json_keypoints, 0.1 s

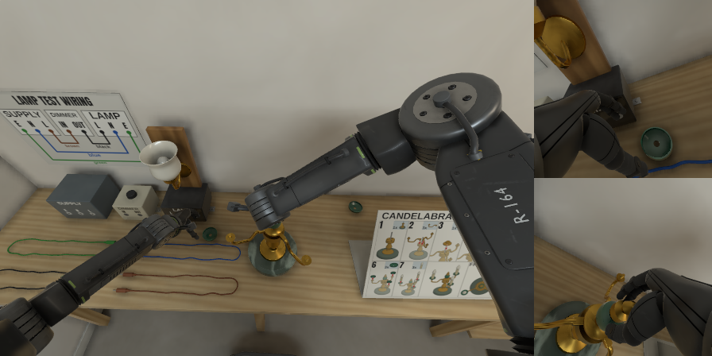R 467 7 1045, -2 2 -100, 96 -28 -3, 36, tips 13 16 104, 20 65 105, 6 64 105, -9 34 52, -19 34 47. L 514 268 881, 8 -30 -95, -96 -27 1, 70, tips 12 2 105, 20 -80 105, 5 -80 106, -8 -34 55, -18 -32 50. Base. Head 3 49. Camera 132 7 1583, 66 3 -75, 5 -100 0
{"right": {"points": [469.0, 3.7, 1165.4, 439.8, 14.4, 1046.2, 493.4, -1.3, 1044.7], "thumb": [13.2, 15.9, 104.0], "index": [19.9, 64.7, 105.4], "middle": [5.6, 64.1, 105.4], "ring": [-8.7, 34.3, 51.6], "little": [-18.6, 33.7, 46.9]}, "left": {"points": [504.5, 304.4, 995.1, 470.8, 256.1, 881.4, 556.9, 280.5, 880.7], "thumb": [12.3, 1.9, 104.7], "index": [20.2, -80.1, 105.4], "middle": [5.1, -80.3, 105.7], "ring": [-8.4, -33.9, 55.2], "little": [-18.2, -32.4, 50.1]}, "base": [0.0, 0.0, 0.000], "head": [0.051, 0.850]}

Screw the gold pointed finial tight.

{"right": {"points": [469.3, 3.3, 1165.7, 439.4, -4.2, 1046.4, 492.4, 13.8, 1045.1], "thumb": [12.8, 15.7, 104.0], "index": [19.7, 63.8, 105.4], "middle": [5.6, 63.6, 105.3], "ring": [-8.7, 34.2, 53.3], "little": [-18.4, 33.6, 47.2]}, "left": {"points": [504.5, 303.9, 995.0, 470.8, 255.7, 881.2, 556.7, 280.1, 880.5], "thumb": [12.4, 1.9, 104.7], "index": [20.2, -80.2, 105.4], "middle": [5.1, -80.4, 105.7], "ring": [-8.4, -33.9, 54.5], "little": [-17.9, -32.5, 49.4]}, "base": [-0.1, 0.0, 0.000], "head": [0.049, 0.849]}
